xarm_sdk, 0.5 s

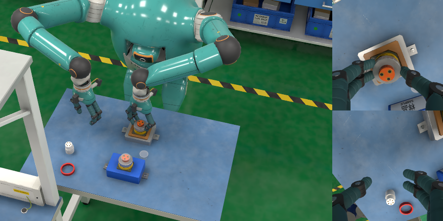R 507 -120 907, -1 1 -100, 40 92 0, 54, tips 0 -36 146, 12 35 147, -12 35 147. L 455 70 861, 0 -1 -100, 45 89 -1, 41, tips 0 29 145, 12 -28 146, -12 -29 146. Base. Camera 1608 408 2263, -66 -14 -74, -25 97 4
right.set_servo_cartesian([507.0, -119.8, 906.8, 179.9, -0.5, 156.7])
right.set_gripper_position(363)
right.move_thumb(0.0, -36.3, 145.8)
right.move_index(11.5, 34.6, 146.9)
right.move_middle(-11.5, 34.6, 146.9)
left.set_servo_cartesian([454.6, 70.4, 860.7, -179.5, 0.1, 153.1])
left.set_gripper_position(273)
left.move_thumb(0.0, 29.0, 144.9)
left.move_index(11.5, -28.3, 146.1)
left.move_middle(-11.5, -28.9, 146.5)
base.move(0.0, 0.0, 0.0)

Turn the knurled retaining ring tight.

right.set_servo_cartesian([507.2, -119.9, 906.9, 180.0, -0.6, 156.6])
right.set_gripper_position(365)
right.move_thumb(0.0, -36.6, 145.8)
right.move_index(11.5, 34.5, 147.0)
right.move_middle(-11.5, 35.0, 147.0)
left.set_servo_cartesian([455.6, 68.3, 860.0, -179.4, -0.3, 94.1])
left.set_gripper_position(172)
left.move_thumb(0.0, 7.5, 138.1)
left.move_index(11.5, -11.6, 141.5)
left.move_middle(-11.5, -12.2, 142.5)
